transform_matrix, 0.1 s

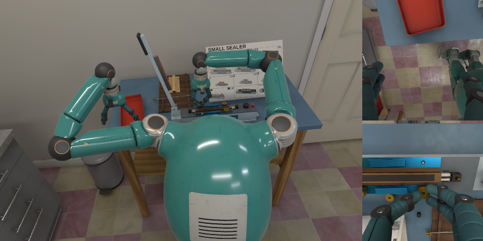R 403 65 96, -1 1 -100, -18 98 1, 6, tips 0 -10 144, 12 13 146, -12 13 146. L 183 404 174, 0 0 -100, 0 -100 0, 126, tips 0 75 145, 12 -74 147, -12 -74 147. Base. Camera -554 28 826, 74 11 -66, 8 -99 -8
right matrix: -0.984 -0.179 -0.007 0.403 -0.179 0.984 0.009 0.065 0.005 0.010 -1.000 0.096; gripper: 0.006; thumb: 0.000 -0.010 0.144; index: 0.012 0.013 0.146; middle: -0.012 0.013 0.146
left matrix: 1.000 0.001 0.000 0.183 0.001 -1.000 0.000 0.404 0.000 0.000 -1.000 0.174; gripper: 0.126; thumb: 0.000 0.075 0.145; index: 0.012 -0.074 0.147; middle: -0.012 -0.074 0.147
base: 0.000 0.000 0.000

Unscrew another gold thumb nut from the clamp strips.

right matrix: -0.757 -0.654 -0.013 0.403 -0.654 0.757 0.012 0.066 0.002 0.018 -1.000 0.092; gripper: 0.000; thumb: 0.000 -0.004 0.141; index: 0.012 0.007 0.144; middle: -0.012 0.007 0.144
left matrix: 1.000 0.000 0.000 0.183 0.000 -1.000 0.000 0.404 0.000 0.000 -1.000 0.174
